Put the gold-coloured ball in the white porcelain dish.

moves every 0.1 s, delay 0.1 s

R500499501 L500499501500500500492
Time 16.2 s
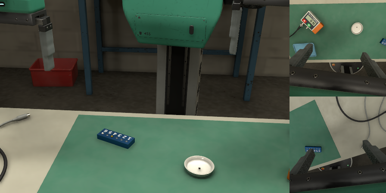C526 R439556390500600501404499528110e393515470 L550545375500600500404500528110e630504421

L496501503
L488503505500500500493
L476507509500499500500
L464512514500498500492
L455516517
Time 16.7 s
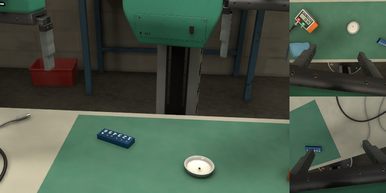C526 R439556390500600501404499528110e393514470 L542548377500600500404500527088e627504419

L452517517499499500493e465499486
L452519518499498500500e462498487
L452519518500498500492
L453521518
L452522517500499501492
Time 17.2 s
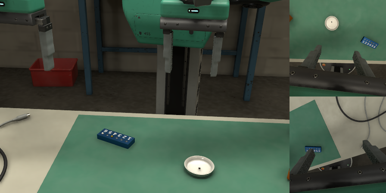C526 R439556390500600501404499528110e393514470 L516558386501600500403501524072e608504412

L454523517
L455525517500498501500e457508493
L457528516
L459531516499499500500
L465534513499499500500
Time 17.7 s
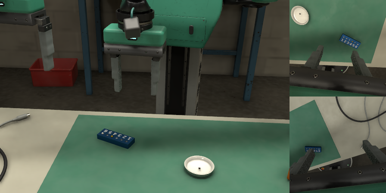C526 R438556390500600501404499528110e393514470 L491573395500600500402500521064e585508408

L472535510500498501497
L483531507500499501497
L493521504
L499511502500499500500
hold
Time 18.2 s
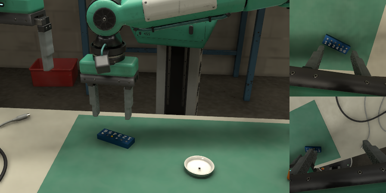C526 R438556390500600501404500528110e393514470 L480588399500600500402500520061e572517406

L501500501
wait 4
L502498501
hold
hold
L501500501500500501473
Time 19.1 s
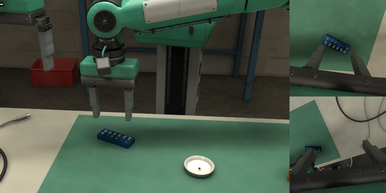C526 R438556390500600501404500528110e393515470 L480589399501600500402501519061e571518406

L500505503
L499513505500500500464
L498522506
L498526505
L499522503
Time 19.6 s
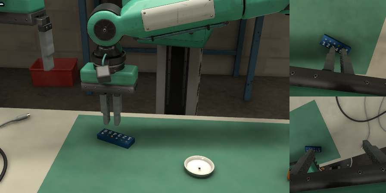C526 R438556390500600501404500528110e393515470 L479595401500600500402500519013e571521406

L501514502
L501505502e497502500
hold
L501499501
hold
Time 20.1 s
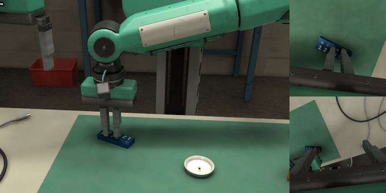C526 R438556390500600501404500528110e393514470 L479602401500600500402500519013e569524406

hold
L501501500
L501503499
L501503500
hold
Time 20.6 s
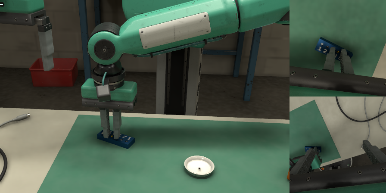C526 R438556390500600501404500528110e393514470 L479603401500600500402500519013e569525406

L501499501
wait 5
L501499501500500500487
hold
hold
hold
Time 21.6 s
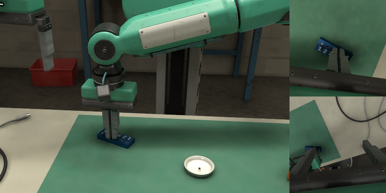C526 R438556390500600501404500528110e393514470 L479603401500600500402500519004e569525406

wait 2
L501496500
L502492500
L506487498
L513484495
L525485489
L536488483
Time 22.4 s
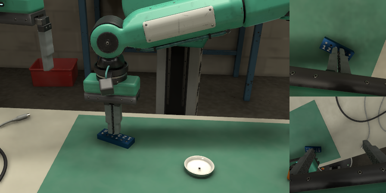C526 R438556390500600501404500528110e393514470 L481598400500600500402500519004e572522406

L542491481
L543494481
L542497481
L541500481e532500503
L542502480e534499505
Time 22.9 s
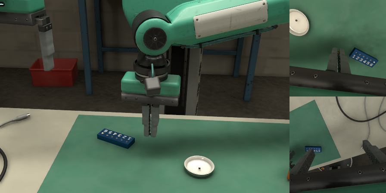C526 R439556390500600501404500528110e393514470 L500594390500600500402500519004e593521406

L541503481
L538506483
L533508485
L522509490
L512508495
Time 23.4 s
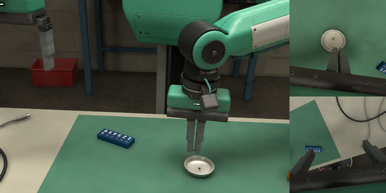C526 R439556390500600501404499528110e393514470 L522597380500600500402500519004e610522409

hold
hold
hold
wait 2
L499500501
hold
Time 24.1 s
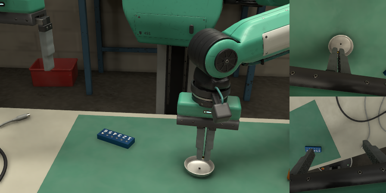C526 R439556390500600501404499528110e393514470 L527600377500600500402500519004e612523409

hold
hold
L499502503
L497505504
L497507504
L499506502
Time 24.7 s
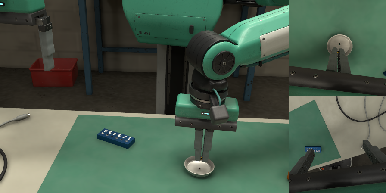C526 R439556390500600501404499528110e393514470 L526601378500600500402500519004e611524409

L500503501
L500500501
hold
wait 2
L500500501
L500501501
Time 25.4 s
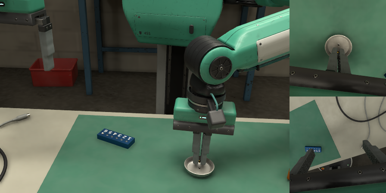C526 R439556390500600501404499528110e393514470 L525603378500600500402500519004e611525408

L500502501
hold
L501501501
L501501501
L500501501
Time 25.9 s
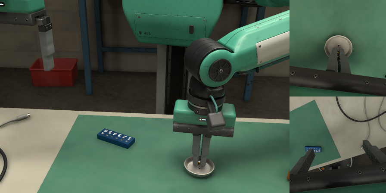C526 R439556390500600501404499528110e393514470 L525604378500600500402500519004e611525408

L500501501
L500499501
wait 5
L500499501500500500510
L500499501500500500506
hold
hold
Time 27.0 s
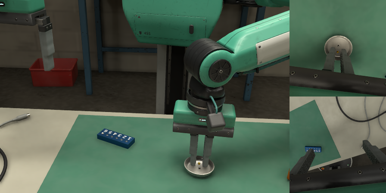C526 R439556390500600501404499528110e393514470 L525604378500600500402500519009e610525408

L500498501
L500493501
L500486501
L501476500
L501468501499500500540
